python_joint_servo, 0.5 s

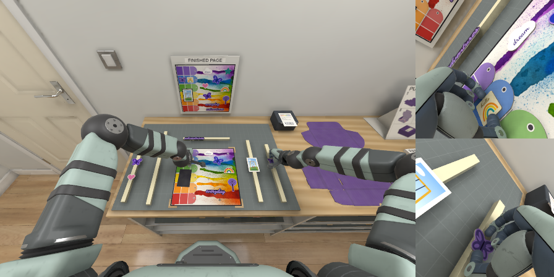R joints 107 53 33 99 17 21 -52, 531 -328 24, 0 0 -100, 100 0 0, 13, tips 14 23 91, 14 60 91, 5 37 62, -8 34 55. L joints 102 8 37 94 34 28 -7, 546 88 10, 0 -1 -100, -100 0 0, 16, tips 14 -20 90, 15 -58 91, 5 -38 53, -8 -36 47. Torso joints 774. Base. Head 0 50. Camera 131 -1 683, 64 0 -76, 0 -100 0
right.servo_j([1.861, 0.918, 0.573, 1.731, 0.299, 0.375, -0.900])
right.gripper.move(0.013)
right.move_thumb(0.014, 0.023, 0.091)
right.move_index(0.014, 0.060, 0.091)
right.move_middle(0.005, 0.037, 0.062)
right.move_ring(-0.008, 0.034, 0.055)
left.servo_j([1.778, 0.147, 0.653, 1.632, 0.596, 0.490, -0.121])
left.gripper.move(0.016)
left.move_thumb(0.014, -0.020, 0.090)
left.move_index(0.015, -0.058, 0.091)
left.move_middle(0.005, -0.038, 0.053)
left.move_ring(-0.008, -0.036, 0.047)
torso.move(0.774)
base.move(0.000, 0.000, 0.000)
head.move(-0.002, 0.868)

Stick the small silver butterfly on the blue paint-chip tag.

right.servo_j([1.855, 0.914, 0.573, 1.726, 0.297, 0.374, -0.899])
right.gripper.move(0.000)
right.move_thumb(0.014, 0.029, 0.088)
right.move_index(0.015, 0.052, 0.089)
right.move_middle(0.005, 0.037, 0.056)
right.move_ring(-0.008, 0.034, 0.051)
left.servo_j([1.779, 0.147, 0.654, 1.630, 0.598, 0.482, -0.122])
left.gripper.move(0.023)
left.move_thumb(0.013, -0.015, 0.091)
left.move_index(0.014, -0.064, 0.092)
left.move_middle(0.005, -0.038, 0.052)
